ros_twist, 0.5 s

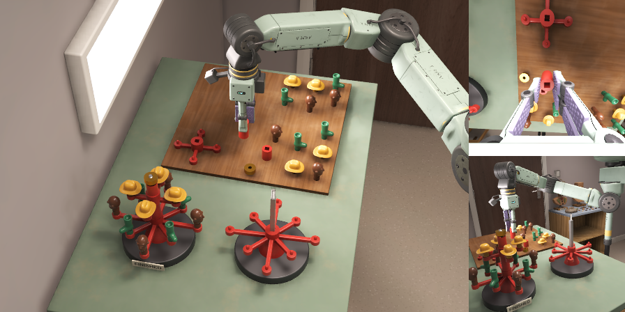R 769 -11 116, 0 0 -100, 23 -97 0, 22. Base. Camera 300 1208 1320, 26 -65 -71, -93 -36 -2

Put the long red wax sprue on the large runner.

twist: {linear: {x: -0.100, y: 0.162, z: 0.131}, angular: {x: 0.00, y: 0.00, z: 0.00}}
gripper: {position: 0.000}
cmd_vel: {linear: {x: 0.000, y: 0.000}, angular: {z: 0.000}}
